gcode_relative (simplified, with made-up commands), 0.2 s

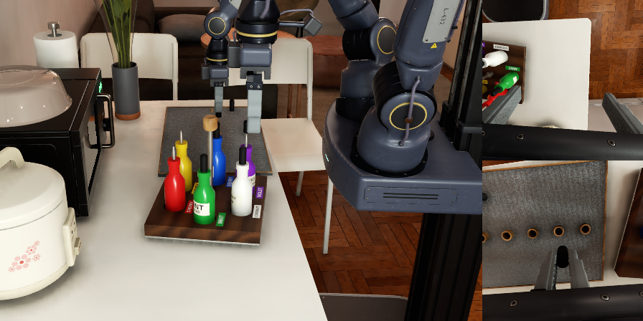R 445 -185 898, 0 0 -100, -10 99 0, 15. L 349 383 1109, 0 0 -100, 0 100 0, 110. Base. Camera 348 1308 1474, 2 -90 -44, -100 -3 2

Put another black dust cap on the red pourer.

T1 G91 G1 X10.7 Y42.1 Z16.8 A-0.2 B0.0 C-1.1 S9.6
